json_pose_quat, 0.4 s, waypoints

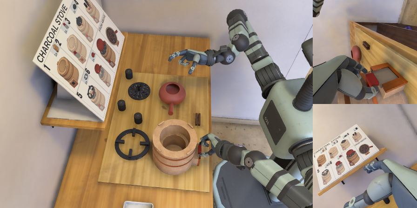R 480 -201 321, 77 64 -2, 64 -76 11, 81, tips 13 -9 104, 20 85 105, 5 88 105, -9 34 56. L 430 46 96, 61 -14 -78, 23 97 0, 25, tips 12 -14 104, 13 -65 105, 5 -37 62, -9 -34 56. Base. Camera 694 575 1128, -9 -60 -80, -99 15 0
{"right": {"position": [0.480, -0.201, 0.321], "rotation": [0.200, -0.657, -0.280, -0.670], "gripper": 0.081, "thumb": [0.013, -0.009, 0.104], "index": [0.020, 0.085, 0.105], "middle": [0.005, 0.088, 0.105], "ring": [-0.009, 0.034, 0.056]}, "left": {"position": [0.430, 0.046, 0.096], "rotation": [0.327, 0.110, 0.938, -0.036], "gripper": 0.025, "thumb": [0.012, -0.014, 0.104], "index": [0.013, -0.065, 0.105], "middle": [0.005, -0.037, 0.062], "ring": [-0.009, -0.034, 0.056]}, "base": [0.000, 0.000, 0.000]}

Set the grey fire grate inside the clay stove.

{"right": {"position": [0.515, -0.239, 0.258], "rotation": [0.141, -0.775, -0.176, -0.591], "gripper": 0.051, "thumb": [0.013, 0.008, 0.104], "index": [0.020, 0.067, 0.106], "middle": [0.005, 0.071, 0.105]}, "left": {"position": [0.409, 0.096, 0.146], "rotation": [0.328, 0.110, 0.938, -0.036], "gripper": 0.024, "index": [0.013, -0.066, 0.105], "ring": [-0.009, -0.034, 0.055]}}
